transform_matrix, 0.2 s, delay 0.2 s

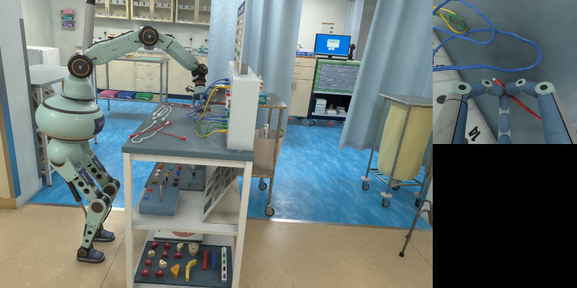R 597 78 898, 10 -56 -83, -14 81 -56, 6, tips 0 -12 131, 9 3 133, -10 4 133. Base. Camera 658 -1708 1336, 2 94 -33, 100 0 7
matrix: -0.985 -0.140 0.103 0.597 -0.174 0.813 -0.555 0.078 -0.005 -0.565 -0.825 0.898; gripper: 0.006; thumb: 0.000 -0.012 0.131; index: 0.009 0.003 0.133; middle: -0.010 0.004 0.133
base: 0.000 0.000 0.000

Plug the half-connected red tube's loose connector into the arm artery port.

matrix: -0.985 -0.140 0.102 0.602 -0.173 0.813 -0.557 0.075 -0.005 -0.566 -0.825 0.911; gripper: 0.000; thumb: 0.000 -0.008 0.129; index: -0.002 -0.001 0.126; middle: 0.000 -0.001 0.126
